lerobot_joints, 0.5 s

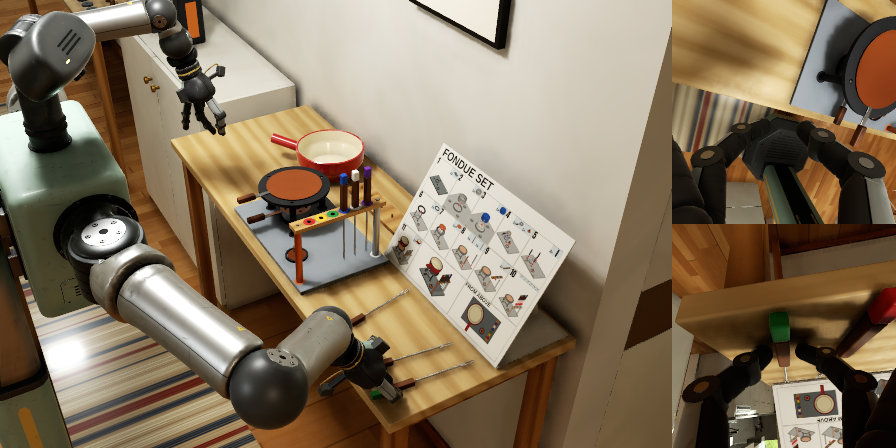R joints 93 77 -124 124 -31 -39 32, 511 -369 18, 58 -1 -81, 7 100 4, 20, tips 0 -20 144, 23 102 129, 0 18 146, -23 103 129. L joints 138 82 -131 107 -76 16 -137, 488 425 202, 24 -24 -94, 25 -92 30, 21, tips 0 20 145, 23 -103 129, 0 -19 147, -23 -102 129. Torso joints 721. Base. Camera -67 -1207 1135, 39 71 -59, 87 -49 -1
{"right_j1.pos": 92.8, "right_j2.pos": 77.0, "right_j3.pos": -123.5, "right_j4.pos": 124.0, "right_j5.pos": -31.4, "right_j6.pos": -38.5, "right_j7.pos": 32.2, "right_grip.pos": 16, "right_thumb_x.pos": 0.0, "right_thumb_y.pos": -19.5, "right_thumb_z.pos": 144.4, "right_index_x.pos": 23.0, "right_index_y.pos": 102.4, "right_index_z.pos": 129.3, "right_middle_x.pos": 0.0, "right_middle_y.pos": 18.0, "right_middle_z.pos": 146.3, "right_ring_x.pos": -23.0, "right_ring_y.pos": 102.6, "right_ring_z.pos": 129.1, "left_j1.pos": 138.2, "left_j2.pos": 82.0, "left_j3.pos": -130.5, "left_j4.pos": 106.6, "left_j5.pos": -76.1, "left_j6.pos": 15.6, "left_j7.pos": -137.3, "left_grip.pos": 17, "left_thumb_x.pos": 0.0, "left_thumb_y.pos": 20.2, "left_thumb_z.pos": 144.9, "left_index_x.pos": 23.0, "left_index_y.pos": -102.6, "left_index_z.pos": 129.2, "left_middle_x.pos": 0.0, "left_middle_y.pos": -18.7, "left_middle_z.pos": 146.9, "left_ring_x.pos": -23.0, "left_ring_y.pos": -102.3, "left_ring_z.pos": 129.2, "t1.pos": 721.1, "forward.pos": 0.0, "left.pos": 0.0, "turn_left.pos": 0.0}

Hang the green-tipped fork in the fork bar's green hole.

{"right_j1.pos": 92.6, "right_j2.pos": 76.9, "right_j3.pos": -123.6, "right_j4.pos": 123.7, "right_j5.pos": -31.2, "right_j6.pos": -38.2, "right_j7.pos": 32.2, "right_grip.pos": 9, "right_thumb_x.pos": 0.0, "right_thumb_y.pos": -15.6, "right_thumb_z.pos": 144.4, "right_index_x.pos": 23.0, "right_index_y.pos": 102.3, "right_index_z.pos": 129.4, "right_middle_x.pos": 0.0, "right_middle_y.pos": 14.0, "right_middle_z.pos": 146.3, "right_ring_x.pos": -23.0, "right_ring_y.pos": 102.8, "right_ring_z.pos": 129.5, "left_j1.pos": 138.1, "left_j2.pos": 81.9, "left_j3.pos": -130.5, "left_j4.pos": 106.5, "left_j5.pos": -76.1, "left_j6.pos": 15.6, "left_j7.pos": -137.2, "left_grip.pos": 17, "left_thumb_x.pos": 0.0, "left_thumb_y.pos": 20.6, "left_thumb_z.pos": 144.8, "left_index_x.pos": 23.0, "left_index_y.pos": -102.3, "left_index_z.pos": 129.6, "left_middle_x.pos": 0.0, "left_middle_y.pos": -18.0, "left_middle_z.pos": 146.9, "left_ring_x.pos": -23.0, "left_ring_y.pos": -102.1, "left_ring_z.pos": 129.2, "t1.pos": 720.7, "forward.pos": 0.0, "left.pos": -0.1, "turn_left.pos": 0.0}
